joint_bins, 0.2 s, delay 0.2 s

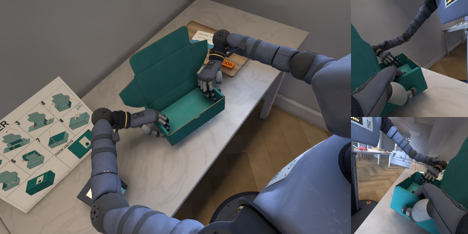R joints 54 25 -49 57 112 -100 -68, 508 -123 96, -49 24 -84, -12 93 34, 2, tips 22 36 124, 22 55 126, 4 51 125, -12 48 121, -27 50 109. L joints 53 30 -54 62 117 -92 -71, 507 123 87, -41 -28 -87, 12 93 -36, 3, tips 22 -41 122, 21 -60 125, 4 -58 124, -12 -59 120, -30 -60 110. Torso joints 686. Base. Camera 107 238 811, 50 -22 -84, -58 -81 -13

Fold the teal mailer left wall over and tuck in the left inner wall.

133 120 126 108 126 123 119 0 128 128 128 128 128 128 128 128 128 128 128 128 128 128 128 132 120 126 110 127 123 121 0 128 128 128 128 128 128 128 128 128 128 128 128 128 128 128 128 100 128 128
